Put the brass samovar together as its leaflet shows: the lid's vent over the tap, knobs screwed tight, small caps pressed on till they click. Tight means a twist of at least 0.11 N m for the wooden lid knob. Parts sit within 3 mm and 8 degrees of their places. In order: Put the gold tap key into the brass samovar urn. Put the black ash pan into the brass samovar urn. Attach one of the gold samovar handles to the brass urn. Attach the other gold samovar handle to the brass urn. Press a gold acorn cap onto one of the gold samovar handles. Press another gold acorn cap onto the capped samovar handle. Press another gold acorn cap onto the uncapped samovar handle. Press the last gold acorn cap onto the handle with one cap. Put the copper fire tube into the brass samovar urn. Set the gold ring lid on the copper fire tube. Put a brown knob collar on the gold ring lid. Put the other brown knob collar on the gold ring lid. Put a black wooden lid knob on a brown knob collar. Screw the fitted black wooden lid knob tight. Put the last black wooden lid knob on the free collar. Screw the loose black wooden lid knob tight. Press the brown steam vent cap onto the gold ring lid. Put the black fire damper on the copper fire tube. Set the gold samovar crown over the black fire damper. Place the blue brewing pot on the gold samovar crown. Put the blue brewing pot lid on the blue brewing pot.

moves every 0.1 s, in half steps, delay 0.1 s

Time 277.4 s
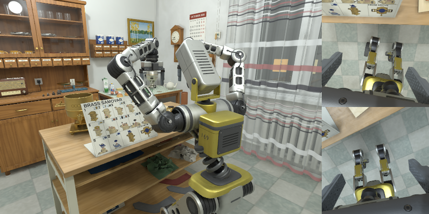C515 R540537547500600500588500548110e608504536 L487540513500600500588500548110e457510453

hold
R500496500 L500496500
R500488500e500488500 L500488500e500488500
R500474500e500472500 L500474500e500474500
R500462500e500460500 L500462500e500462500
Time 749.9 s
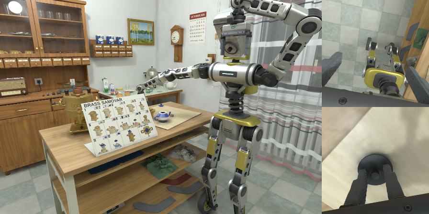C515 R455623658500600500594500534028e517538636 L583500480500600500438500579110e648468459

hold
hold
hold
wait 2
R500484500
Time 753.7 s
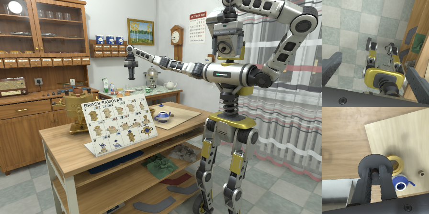C515 R438543635500600500565501576015e506515629 L568500469500600500439500579110e635468450

B564500496
B562500497
B556500497
B548499498
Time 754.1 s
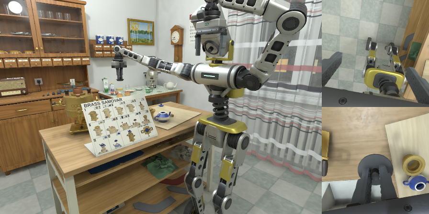C515 R417543620500600500565500576015e486515614 L546500453500600500440500580110e613468433

B538499498
B525500499
B512501499
B507500500
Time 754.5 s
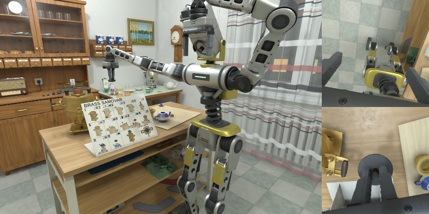C515 R405544612500600500566500575015e473515604 L533500444501600500440500580110e599468423

B515500501
B529500502
B543500503
B553500504
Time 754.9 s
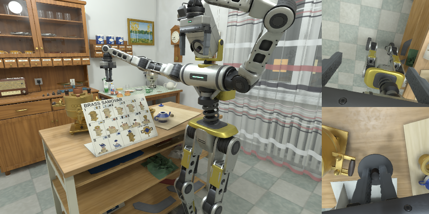C515 R400543607499600499566501575015e468515600 L528499440500600500440500580110e594468419

R498500499 B560500504
B564500504
B564500504
B560501504
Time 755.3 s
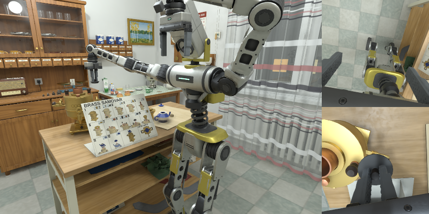C515 R378543589500600500565500576015e447515584 L509500424500600500439500579110e576468404

B553501504
B544500503
B533500502
B520500501
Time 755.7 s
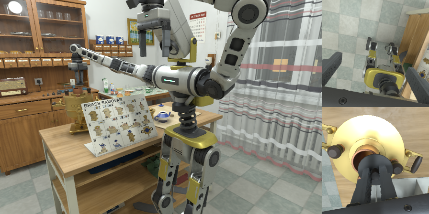C515 R360543574500600500564500577015e428515568 L492500409500600500438500579110e559468390

hold
hold
hold
hold
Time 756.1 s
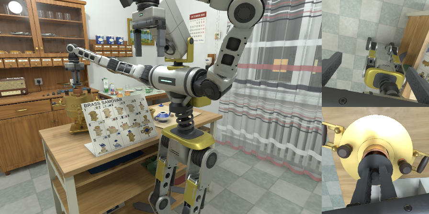C515 R358543572500600500564500577015e424515565 L490499408500600500438500578110e555468387

hold
hold
hold
hold
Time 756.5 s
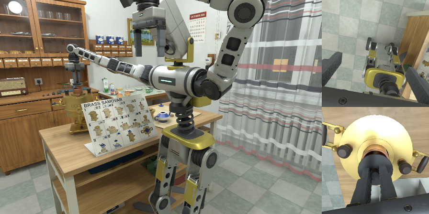C515 R357543572500600500564500577015e424515565 L490500408500600500438500578110e555468387

hold
R500508500
R501518498
R501522498
R500520500
